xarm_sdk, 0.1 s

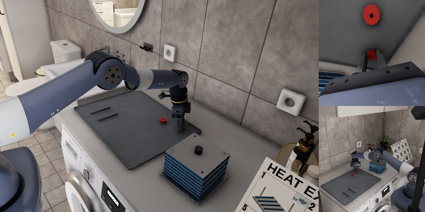R 742 132 22, 12 -12 -99, 68 73 -1, 29. Base. Camera 239 -547 618, 42 75 -51, 88 -47 5
arm.set_servo_cartesian([742.0, 132.5, 21.6, -179.5, 9.8, 137.2])
arm.set_gripper_position(221)
base.move(0.0, 0.0, 0.0)

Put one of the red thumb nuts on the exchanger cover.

arm.set_servo_cartesian([741.5, 130.5, 39.6, -179.5, 9.8, 137.2])
arm.set_gripper_position(0)
